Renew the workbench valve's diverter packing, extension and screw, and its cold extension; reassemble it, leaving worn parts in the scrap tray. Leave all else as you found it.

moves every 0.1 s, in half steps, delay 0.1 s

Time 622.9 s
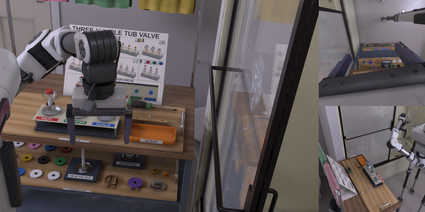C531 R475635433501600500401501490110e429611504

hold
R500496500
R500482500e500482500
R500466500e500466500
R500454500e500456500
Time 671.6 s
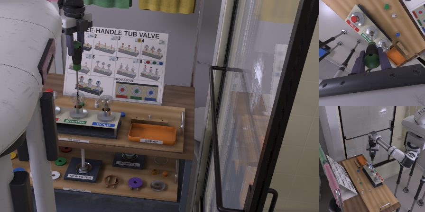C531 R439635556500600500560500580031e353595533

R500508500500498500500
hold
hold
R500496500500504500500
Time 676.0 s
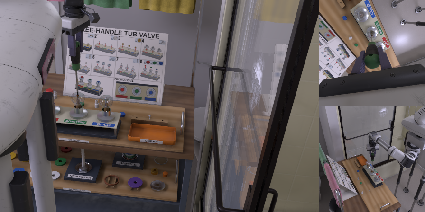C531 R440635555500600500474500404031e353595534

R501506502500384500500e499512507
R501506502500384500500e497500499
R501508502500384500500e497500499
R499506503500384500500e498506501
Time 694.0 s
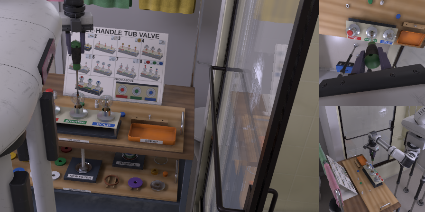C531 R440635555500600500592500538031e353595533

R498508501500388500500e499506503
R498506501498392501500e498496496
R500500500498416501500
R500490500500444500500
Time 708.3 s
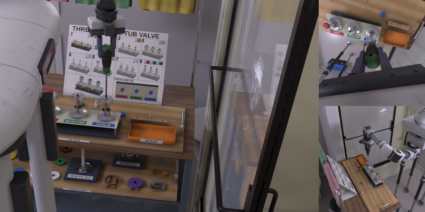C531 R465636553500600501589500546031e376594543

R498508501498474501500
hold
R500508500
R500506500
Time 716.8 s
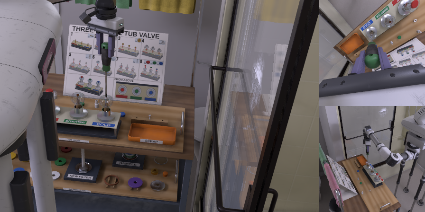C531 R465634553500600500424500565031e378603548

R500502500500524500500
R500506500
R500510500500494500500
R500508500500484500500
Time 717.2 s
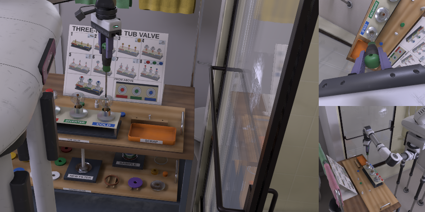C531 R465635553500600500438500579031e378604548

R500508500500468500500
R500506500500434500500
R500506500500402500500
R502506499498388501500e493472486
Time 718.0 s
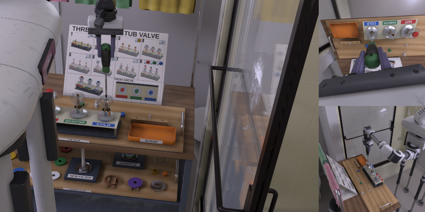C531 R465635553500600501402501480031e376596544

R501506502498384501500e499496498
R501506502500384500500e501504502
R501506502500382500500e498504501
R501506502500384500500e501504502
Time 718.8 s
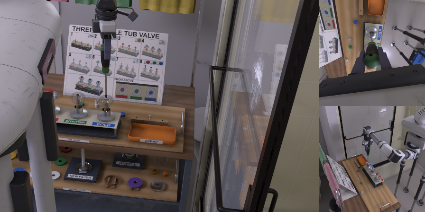C531 R465635553500600500543500410031e377595544

R499506503500384500500e498504501
R498506501500384500500e499504503
R498506501501384502500e498502501
R498506501500384500500e499506503
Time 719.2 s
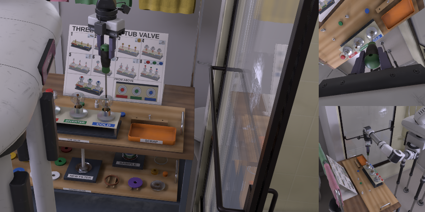C531 R465635553501600500593500463031e376595544

R498506501500384500500e499500498
R498506501498384501500e497492495
R498506501498390501500e501504502
R500506500499430503500e502514508
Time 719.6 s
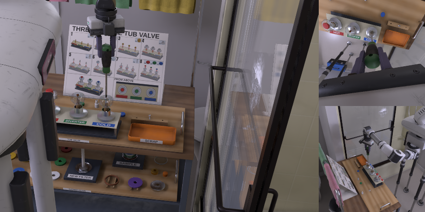C531 R465635553501600500584499555031e376595543

hold
hold
R500506500500498500500
hold
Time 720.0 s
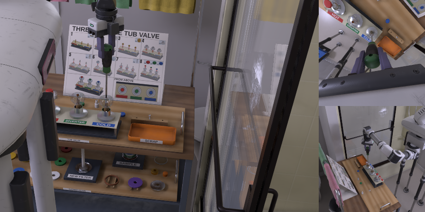C531 R465635553500600500571500570031e376596544

hold
R498494501498504501500
R498486501498516501500
R500486500500554500500
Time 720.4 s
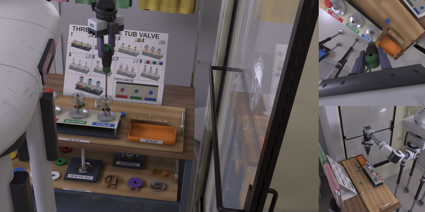C531 R465635553500600500571500570031e376596544

R502494499500594500500
R502500499500612500500
R503500501499616498500e507528514
R502500499499616498500e506516508
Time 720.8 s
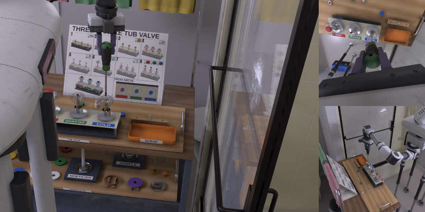C531 R465633553500600500598500518031e378601547

R501500497500616500500e500498500
R502500499500618500500e501504502
R500500500499618498500e499498498
R500502500499618498500e500502500
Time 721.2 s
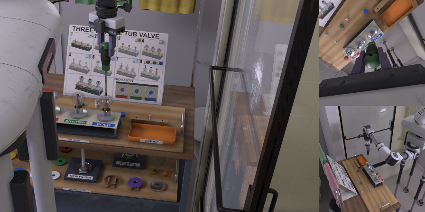C531 R465633553500600500570500428031e379603548

R499500498500616500500e499496498
R501500497500616500500e501504502
R499500498500616500500e500498500
R499500498500618500500e497498499
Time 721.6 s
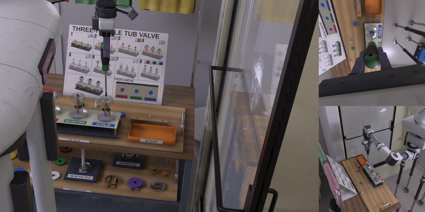C531 R465634553500600500502500400031e379603548

R497500499500618500500e497498499
R499500498498618501500e500502500
R500500500498616501500e500502500
R498502501500616500500e496496497
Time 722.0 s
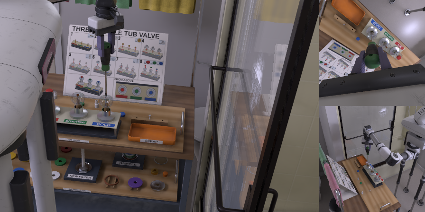C531 R465634553500600500424500435031e378603548

R498500501499618498500e498502501
R498500501499618498500e498502501
R500502500500616500500e501504502
R498502501500616500500e498494496
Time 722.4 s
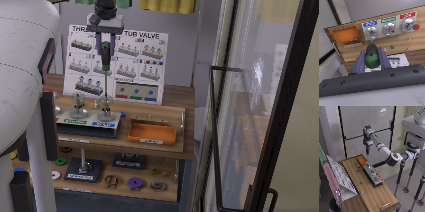C531 R465634553501600500401501516031e378603548

R498500501500610500500e501504502
R498500501500570500500
hold
R502506499
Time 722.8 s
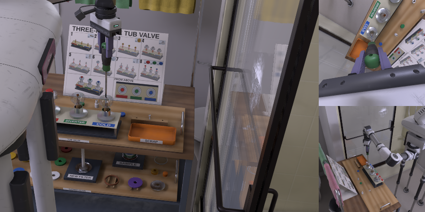C531 R464634553500600500437500578031e378604548

R502508499500494500500
R500508500500484500500
R500508500498468501500
R500506500500434500500
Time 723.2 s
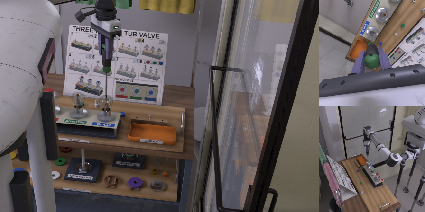C531 R465635553500600500434500575031e378604548

R500506500500402500500
R500506500498386501500e493472486
R502506499498384501500
R502508499498384501500e496476488
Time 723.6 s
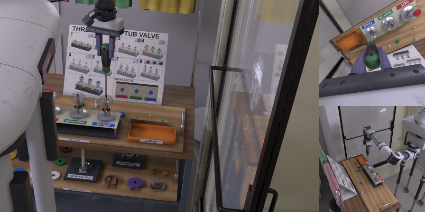C531 R465635553501600500402500522031e377599546

R502508499500384500500e497490495
R501508502500384500500e501504502
R501506502498384501500e500500500
R501506502498384501500e500500500
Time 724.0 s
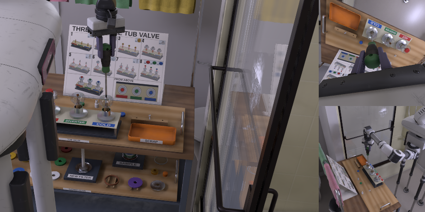C531 R465635553500600501419501441031e376595544

R500506500500384500500e498496496
R501506502500384500500e499506503
R501506502500384500500e499504503
R501506502500384500500e499504503
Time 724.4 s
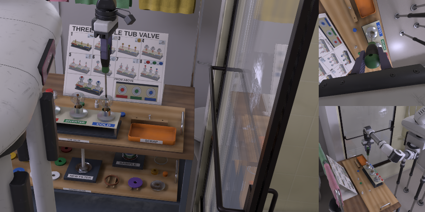C531 R465635553500600500502500400031e377595544

R499506503500382500500e499506503
R499506503500384500500e497500499
R499506503500384500500e499506503
R498506501500384500500e498502501
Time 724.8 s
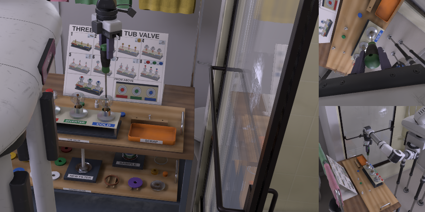C531 R465635553500600500569500428031e376595544

R499506503500384500500e498504501
R498506501500384500500e498504501
R498506501500384500500e500502500
R498506501498384501500e496496497
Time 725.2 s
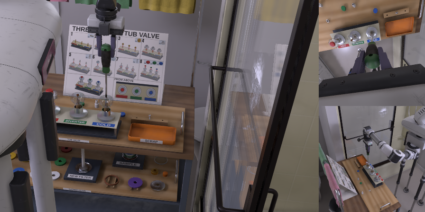C531 R465635553501600500600499505031e376595544

R498506501498390501500e500510504
R500506500501430502500e503518510
hold
R500508500498494501500
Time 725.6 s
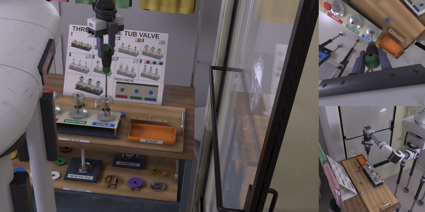C531 R465635553500600501571499570031e377597544

hold
hold
R498494501498504501500
R498484501498516501500
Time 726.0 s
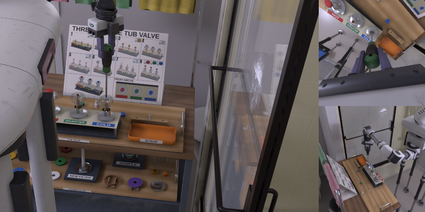C531 R465635553500600500571499571031e376597545

R500486500500554500500
R502494499500594500500
R503500501500612500500
R503500501499616498500e505520511
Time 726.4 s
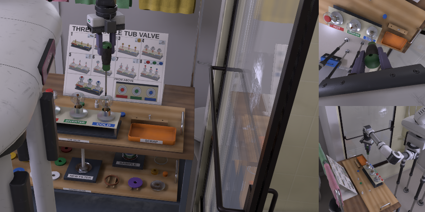C531 R465633553500600500592500539031e378599546

R500500500499616498500e500510504
R499500498500618500500e499498498
R501502497500618500500e503504501
R502500499500616500500e500498500
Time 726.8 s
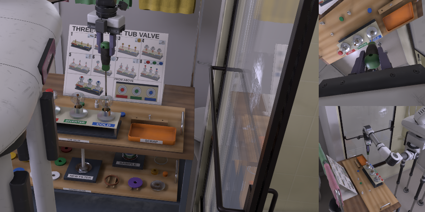C531 R465633553500600500584500445031e379603548

R502500499499616498500e499496498
R499500498499618498500e499496498
R499500498500618500500e500502500
R499500498500616500500e501504502
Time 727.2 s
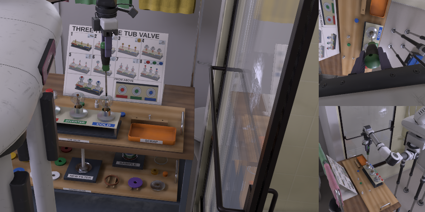C531 R465633553501600500523500403031e378602547

R499502498498616501500e499496498
R499500498498618501500e501502502
R498500501500618500500e498502501
R498502501499618498500e498504501
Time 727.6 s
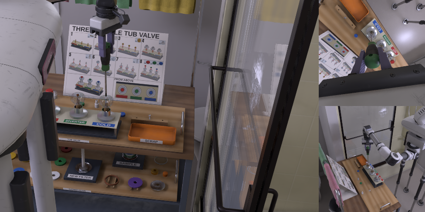C531 R465633553500600500440500420031e379603548

R497500499499616498500e496494497
R499500498500616500500e501504502
R500500500500618500500e500500500
R499502503500618500500e500500500
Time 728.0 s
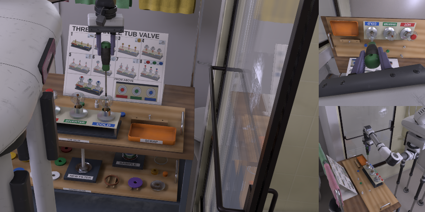C531 R465634553500600500400500494031e378603548

R498500501500616500500e496496497
R498500501500608500500
R500500500500568500500
R501502502500526500500
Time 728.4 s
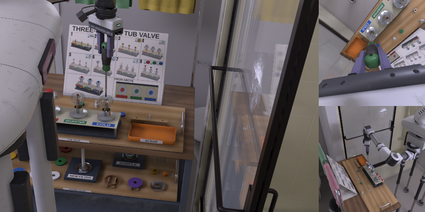C531 R464634553500600500435500576031e379605549

R500506500500504500500
R499508498500494500500
R500508500500482500500
R500508500498468501500
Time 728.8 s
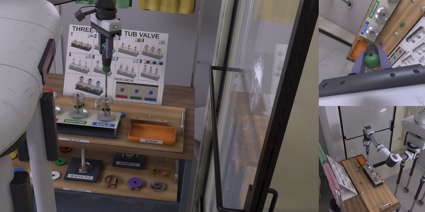C531 R465635553500600500437500578031e378606549

R500506500498434501500e492472488
R502506499500402500500
R502506499500388500500e494474487
R502506499498386501500
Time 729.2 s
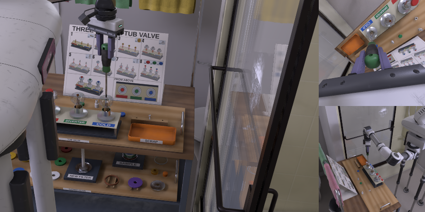C531 R465635553501600500409500542031e377600546

R503506501498384501500
R502506499500384500500e496486493
R502506499500384500500e498496496
R501506502498384501500e500502500
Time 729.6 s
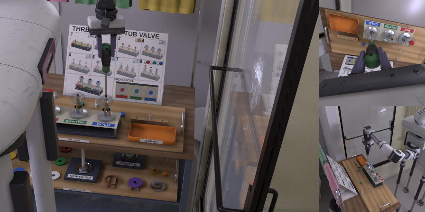C531 R465635553500600501409500460031e376595544

R501506502498382501500e499504503
R501506502500384500500e498502501
R501506502500384500500e499506503
R501506502500384500500e500500500
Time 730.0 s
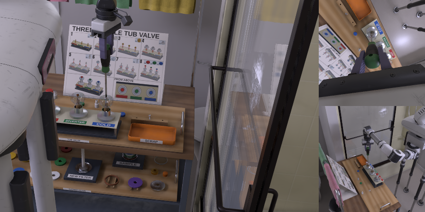C531 R465635553500600500470500404031e377594543

R501506502500384500500e499504503
R499506503500384500500e498504501
R499506503500384500500e498504501
R499506503500384500500e499506503
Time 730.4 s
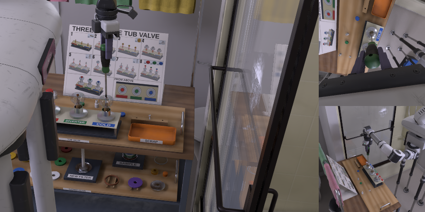C531 R465635553500600500561500421031e376595544

R498506501500384500500e498500501
R498506501501384502500e499504503
R498506501501384502500e500500500
R499506503498384501500e500502500
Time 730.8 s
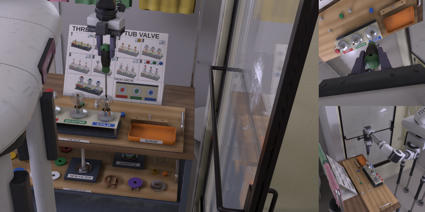C531 R465635553501600500599500484031e376595544

R498506501498382501500e499498498
R498506501500390500500e497490495
R500506500501432502500
R500506500498474501500
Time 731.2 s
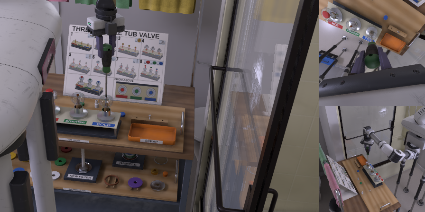C531 R465635553501600500578499562031e376594543

hold
hold
R500494500500504500500
R500484500500516500500
